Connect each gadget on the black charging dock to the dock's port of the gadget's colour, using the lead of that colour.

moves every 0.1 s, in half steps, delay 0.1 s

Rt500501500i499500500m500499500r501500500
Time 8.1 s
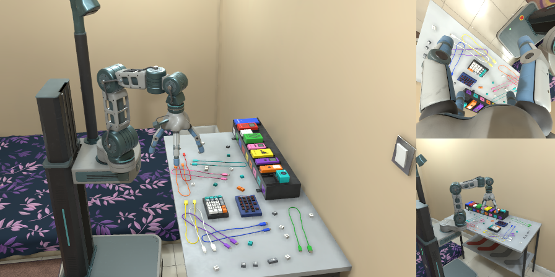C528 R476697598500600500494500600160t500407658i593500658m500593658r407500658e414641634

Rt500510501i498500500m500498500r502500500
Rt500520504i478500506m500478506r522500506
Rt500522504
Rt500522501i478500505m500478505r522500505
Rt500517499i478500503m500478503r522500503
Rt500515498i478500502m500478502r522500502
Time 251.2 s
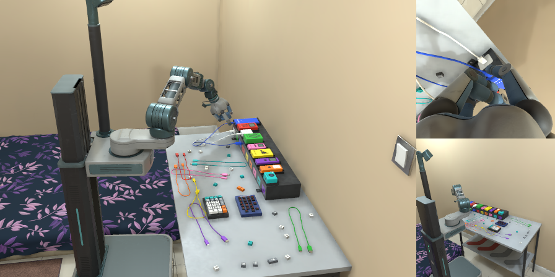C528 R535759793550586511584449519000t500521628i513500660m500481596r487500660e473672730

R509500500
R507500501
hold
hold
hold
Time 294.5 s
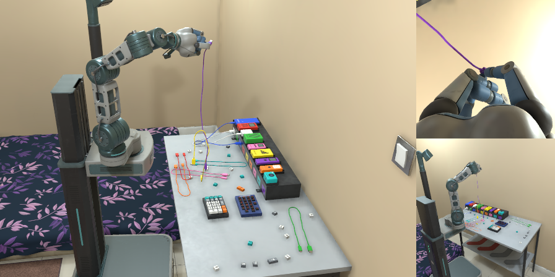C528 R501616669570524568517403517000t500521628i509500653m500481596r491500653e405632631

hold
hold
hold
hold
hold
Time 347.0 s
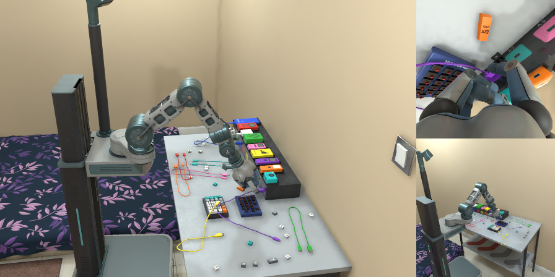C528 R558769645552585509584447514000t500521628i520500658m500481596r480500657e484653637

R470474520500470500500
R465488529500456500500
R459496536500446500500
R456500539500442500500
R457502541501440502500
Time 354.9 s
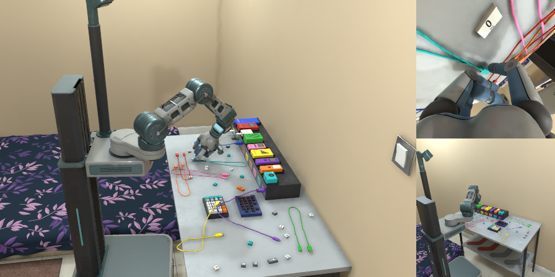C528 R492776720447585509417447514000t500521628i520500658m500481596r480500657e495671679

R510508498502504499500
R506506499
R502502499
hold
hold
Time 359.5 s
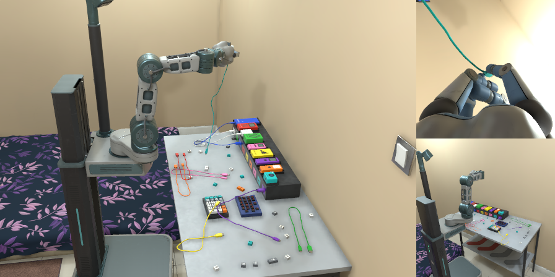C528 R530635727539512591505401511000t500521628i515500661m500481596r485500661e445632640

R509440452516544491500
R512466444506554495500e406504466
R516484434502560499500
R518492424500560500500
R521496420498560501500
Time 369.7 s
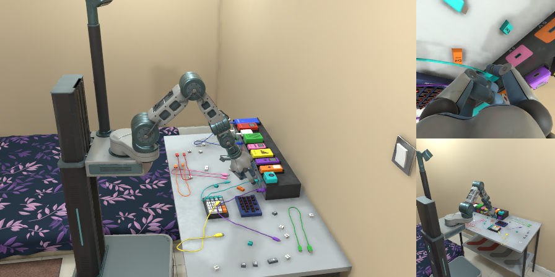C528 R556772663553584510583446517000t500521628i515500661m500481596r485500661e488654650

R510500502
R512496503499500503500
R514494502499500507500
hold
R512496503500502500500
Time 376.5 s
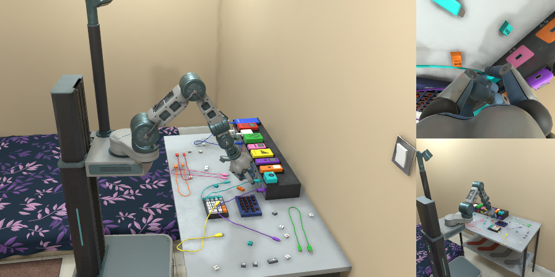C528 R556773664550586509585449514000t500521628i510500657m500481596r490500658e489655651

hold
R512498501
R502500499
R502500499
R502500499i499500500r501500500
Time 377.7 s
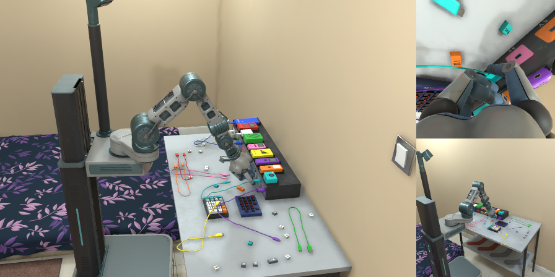C528 R557773664552585509584447514000t500521628i519500658m500481596r481500658e488655651

Ri501500500r499500500
Rr502500500
hold
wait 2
R493480499
R482462499
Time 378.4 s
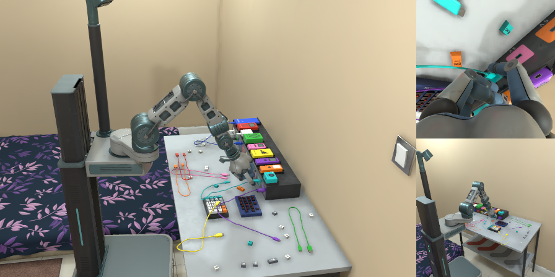C528 R556773663552585509584447514000t500521628i521500658m500481596r480500658e487653651

R463462506500498500500
R444476512500496500500
R426492520500492500500
R414502523500492500500
R415506525500492500500e462488513
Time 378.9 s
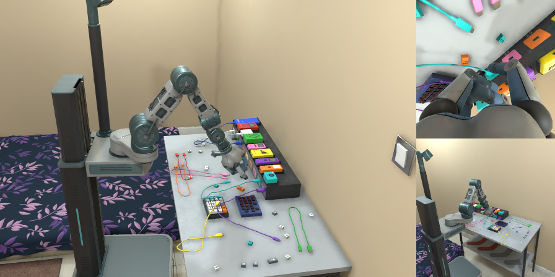C528 R542766667552585511583447517000t500521628i521500658m500481596r480500658e477646652

R425508523500492500500e463494510
R441506516e468498508
R461504511501496502500e473500499
R479502507e484502498
Re495502498
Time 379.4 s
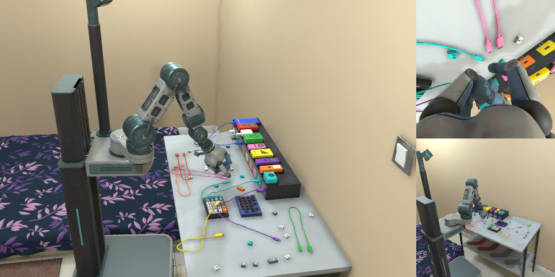C528 R527768671552585514582447521000t500521628i521500658m500481596r480500658e469645653

hold
hold
hold
hold
hold
R501520497497492499500
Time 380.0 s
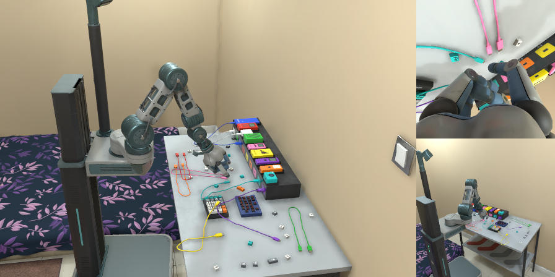C528 R526768671551585514582447521000t500521628i521500658m500481596r480500658e469645653

R500540496497484499500
R500542496500484500500
R500532496500490500500
R499524498500494500500
R500520500
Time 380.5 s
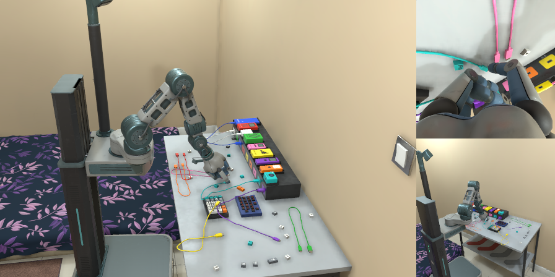C528 R526777671550585518579447531000t500521628i521500658m500481596r480500658e476652652

hold
hold
R500500500i499500500
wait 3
Ri484500493r516500493
Ri481500490r519500490
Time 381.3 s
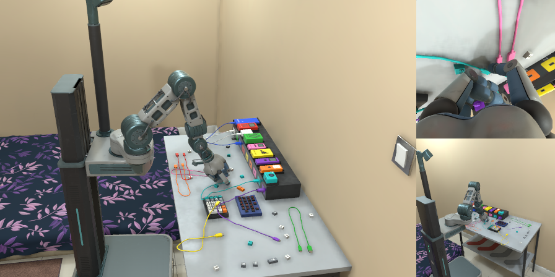C528 R526778670550585518579447531000t500521628i520500658m500481596r480500658e477653652

Ri482500490r518500490
Ri483500488r517500488
Ri483500488r517500488
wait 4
R507486506500498500500
R519472513500494500500
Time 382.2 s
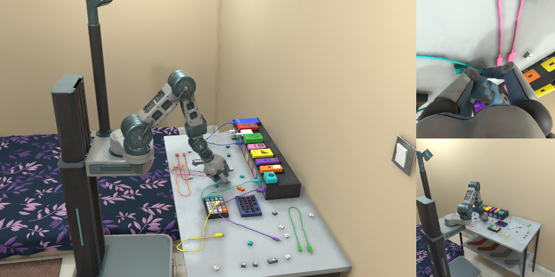C528 R526778671549585518579447531000t500521628i507500652m500481596r492500652e477652652

R535478524500492500500
R547492531500492500500
R554500537500492500500
R554500537500492500500
R551500534500492500500
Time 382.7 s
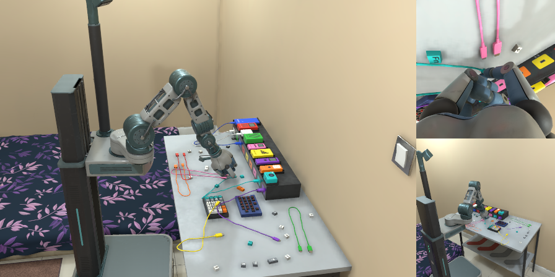C528 R537775678548585522577447536000t500521628i507500652m500481596r492500652e481653654

R544500530500492500500
R530504517
R517506503
R507504497
hold
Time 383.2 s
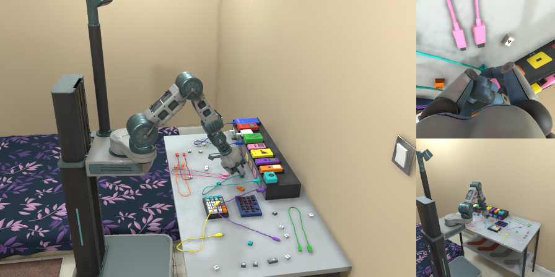C528 R546776683547585524575448540000t500521628i507500652m500481596r492500652e485656655

hold
hold
Ri513500505r488500505
hold
hold
Ri507500503
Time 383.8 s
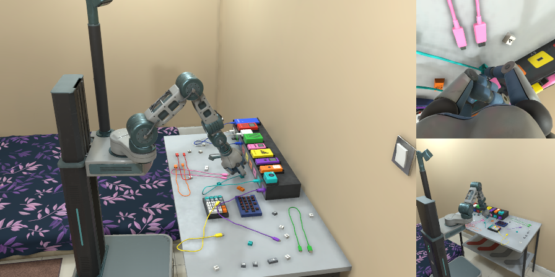C528 R546775683547585524575447540000t500521628i516500655m500481596r485500656e485655655

hold
hold
hold
hold
hold
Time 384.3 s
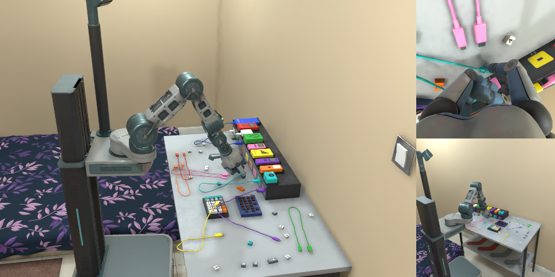C528 R546775683547585524575447540000t500521628i520500657m500481596r481500657e485655655

hold
hold
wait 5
R494498496500488500500
R490496492500474500500
R486496489500468500500
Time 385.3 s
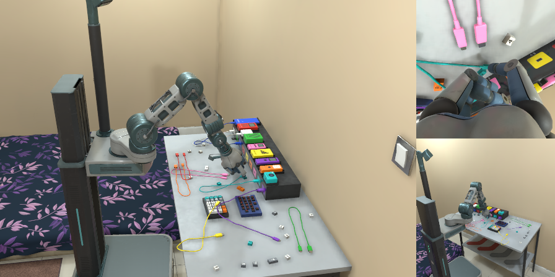C528 R545775683545585526573447544000t500521628i520500657m500481596r481500657e485655652

R486496489500466500500
R488496492502466499500
R489498490502468499500
R490506493501478502500
R494514496501490502500
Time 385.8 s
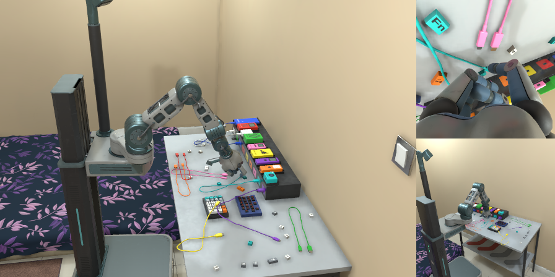C528 R541775680536585539557447563000t500521628i520500657m500481596r481500657e485657643

R498520501
R500520500
R507514506
R514504511
R517502514
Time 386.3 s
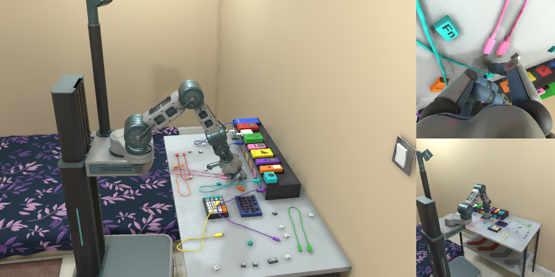C528 R542778681535585540555447564000t500521628i519500657m500481596r481500657e488660644

R519502513i501500501
R518500511i502500501r499500501
R517498512i503500502r498500501
Rr499500501
hold
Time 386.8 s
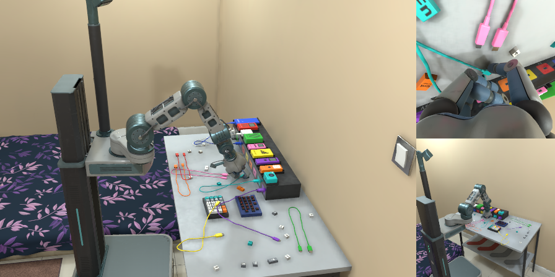C528 R546778684535585540556447564000t500521628i521500658m500481596r480500658e490661646

hold
Ri500500499
Ri499500498r501500499
Ri501500499r515500495
Ri485500494r519500490
Ri482500490r518500490
Ri482500490r518500489
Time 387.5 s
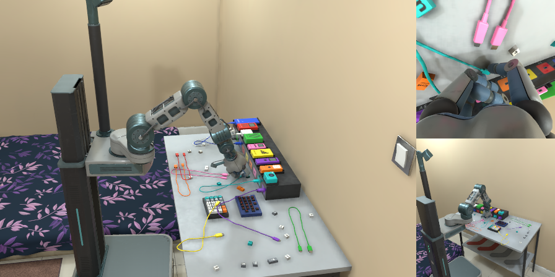C528 R546778684535585540556447564000t500521628i512500654m500481596r495500651e490661646

Ri483500489r516500488
Ri483500488r516500487
Ri483500488r516500487
hold
hold
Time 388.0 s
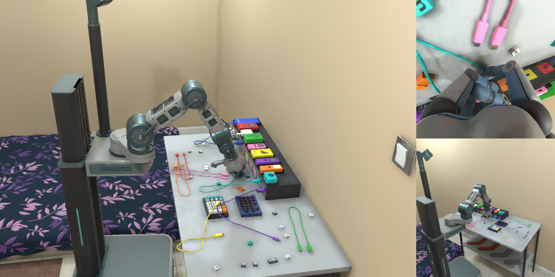C528 R546778684535585540556447564000t500521628i512500653m500481596r497500649e490661646

Ri482500488r515500489
Rr514500490
hold
hold
Ri508500499r490500501
Rr492500500
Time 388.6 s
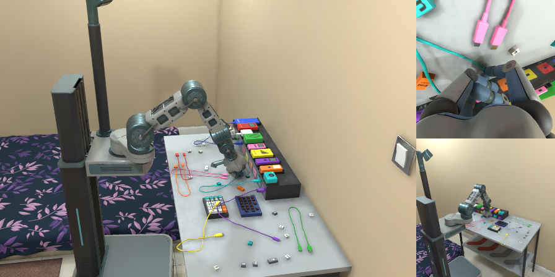C528 R546778684535585540556447564000t500521628i512500653m500481596r497500648e490661646

Rr490500502
Ri508500503r484500508
Ri503500504r491500506
Ri499500503r494500505
Ri498500503r497500504
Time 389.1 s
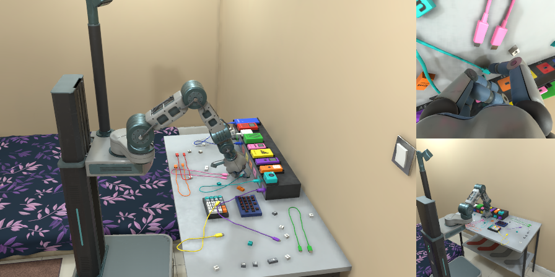C528 R546778684535585540556447564000t500521628i521500655m500481596r482500655e490661646

Ri499500502
Rr499500502
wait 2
R499500503500502500500
R498500505500504500500e491502504
hold
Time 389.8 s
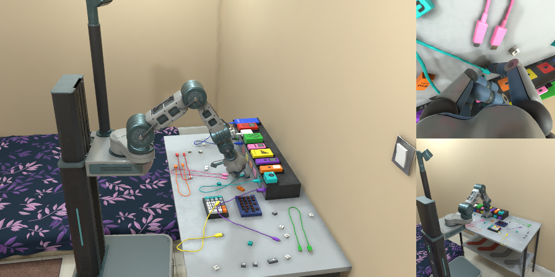C528 R546778685535585539556447563000t500521628i520500657m500481596r480500657e489661647

hold
R498500501
R498500501
Ri492500500r508500500
Ri481500490r519500490
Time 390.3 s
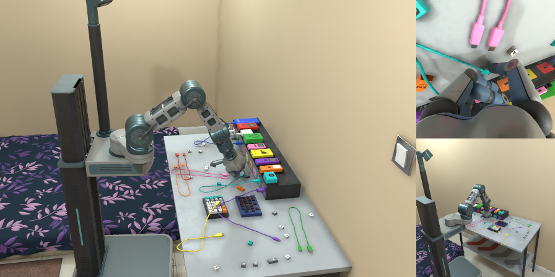C528 R546778685536585539557447563000t500521628i520500657m500481596r481500658e489661647

hold
Ri482500489r518500489
Ri483500488r517500488
Rr517500488
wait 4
R507486497500506500500
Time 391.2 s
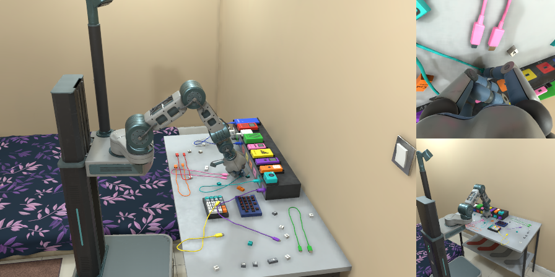C528 R546778685535585539557447563000t500521628i508500652m500481596r493500652e489661647

R516474493500512500500
R530478484500516500500
R541492479500516500500
R532500488500510500500
R514500498500506500500
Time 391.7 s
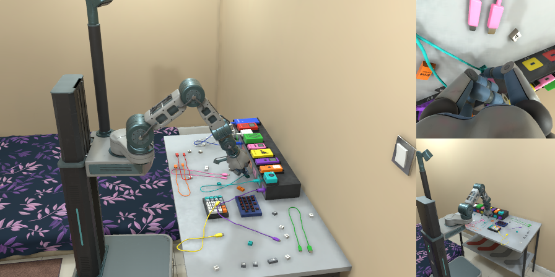C528 R553775681540585535563447556000t500521628i508500652m500481596r493500652e489660647

R499502507
R493506510
R494506507
hold
hold
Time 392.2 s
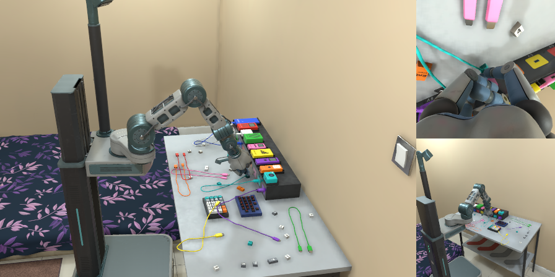C528 R553775683540585535564447555000t500521628i508500652m500481596r493500652e489660648

Ri507500505r493500505
Ri510500505r489500505
Ri510500505
Ri507500503
hold
hold
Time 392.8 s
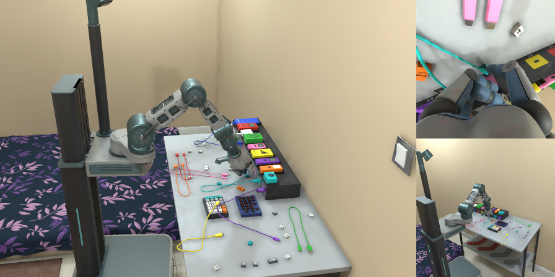C528 R553775683540585535564447555000t500521628i517500657m500481596r482500657e489660648

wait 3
R497506497
R494510496
R494510496500502500500
R494508496
hold
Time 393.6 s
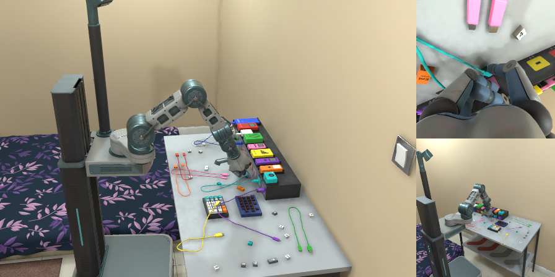C528 R552777682540585534565447555000t500521628i517500657m500481596r482500657e490661648

hold
hold
Ri492500500r508500500
hold
Rr508500500
Ri493500499r508500499
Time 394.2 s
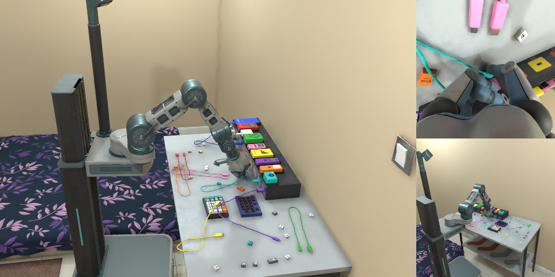C528 R551777682540585534565447555000t500521628i514500659m500481596r486500658e490661648

Ri489500497r509500499
Ri488500496r510500498
Ri485500494r513500496
Ri482500490r517500491
Ri483500491r516500492
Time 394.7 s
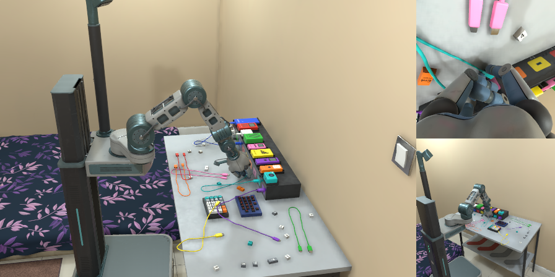C528 R551777682541585534565447555000t500521628i513500660m500481596r486500661e489661648

hold
hold
R496480495
R491454489498502501500
R483432477497510503500
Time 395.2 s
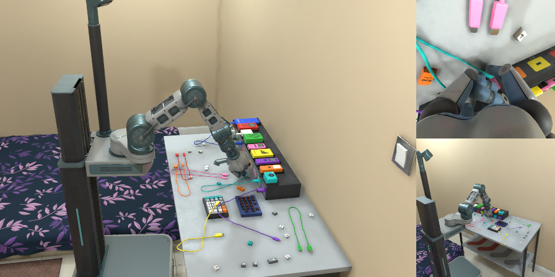C528 R551775681541585534565447555000t500521628i513500660m500481596r486500661e487657647

R478420466496520506500
R478416455494524507500
R479420444493526510500
R487436431494530511500
R497452425493534514500
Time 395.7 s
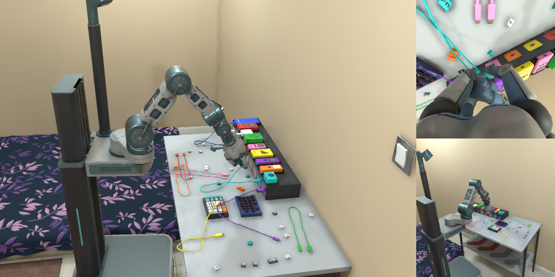C528 R545754669541588523577453543000t500521628i513500660m500481596r487500661e470643642

R507470422493536514500
R516488423493534514500
R526512427497524512500
R537528435498512510500
R534534454499506507500
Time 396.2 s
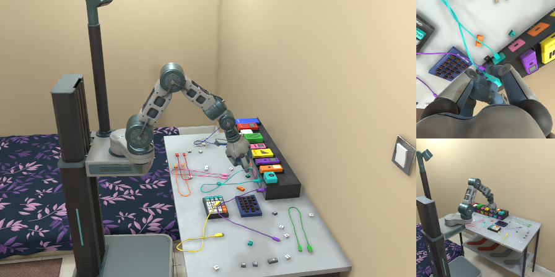C528 R549751649534594509591465522000t500521628i513500660m500481596r486500661e473644638

R525528473500502504500
R513516490
hold
R500500500
hold
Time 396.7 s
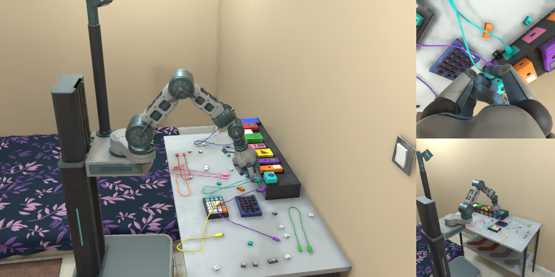C528 R553756644531595508592468521000t500521628i513500660m500481596r487500661e478647637

hold
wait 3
R508502503499502498500
R518504505496504495500
R523504507494504496500
R523504507494504496500e509514511
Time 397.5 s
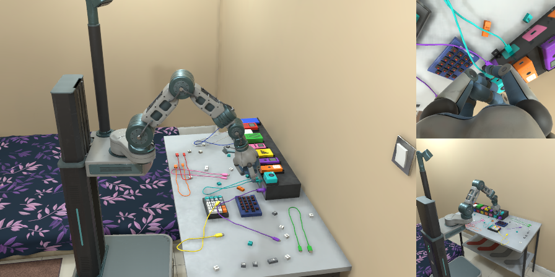C528 R555757644533594506592466520000t500521628i513500660m500481596r487500661e480648639

R520504504494506496500e508512512
R516504502496506495500
R512502503497502497500
hold
hold
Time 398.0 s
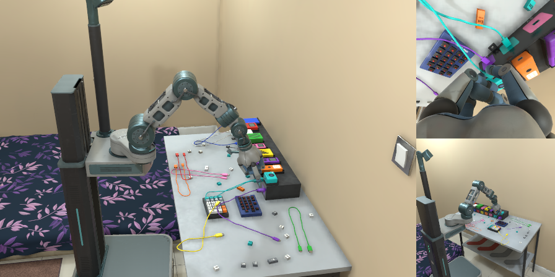C528 R560757645536593501592465519000t500521628i513500660m500481596r487500661e482650641

hold
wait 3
R503500501
R507500501
R510500502
R510500502
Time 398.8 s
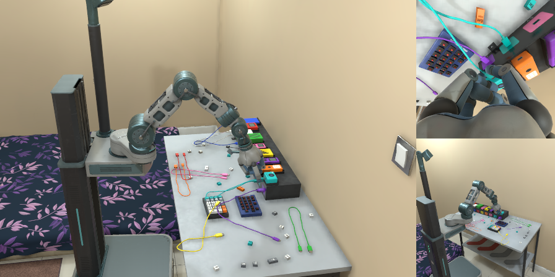C528 R561757645536593501592465519000t500521628i513500660m500481596r487500661e483650641

hold
hold
hold
hold
hold
R504500500501500493500
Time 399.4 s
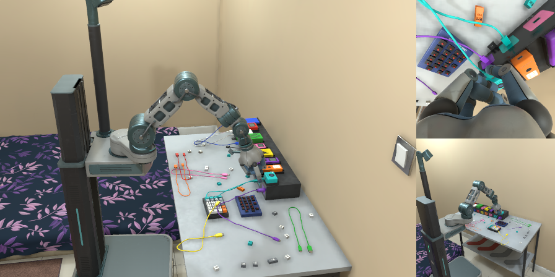C528 R561758645535593500592465519000t500521628i513500660m500481596r486500661e483650642

R504502500502500490500
hold
hold
R508496503498500510500
R510494502497500519500
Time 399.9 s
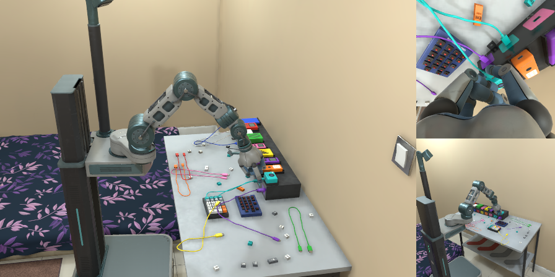C528 R561758645538592501591462518000t500521628i513500660m500481596r486500661e482650641

R510496502498500514500
R507498501499500503500
R505500502502500490500
R503504503503500483500
R503502501502500486500
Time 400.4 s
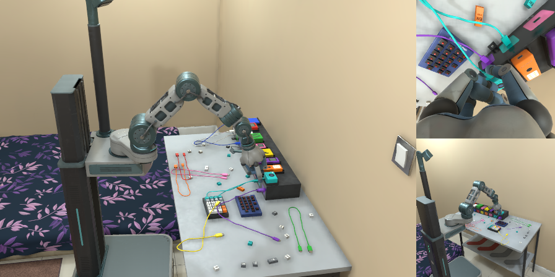C528 R562758645535594501592465518000t500521628i513500660m500481596r486500661e484650641

hold
hold
R510498502499500503500
R512496501497500508500
R512496501499500507500
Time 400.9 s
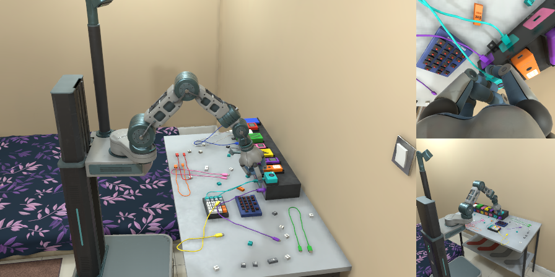C528 R562758645535594500592466518000t500521628i513500660m500481596r487500661e484651642

hold
R507500501502500495500
R505502502502500490500
R505502502500500491500
R507500501
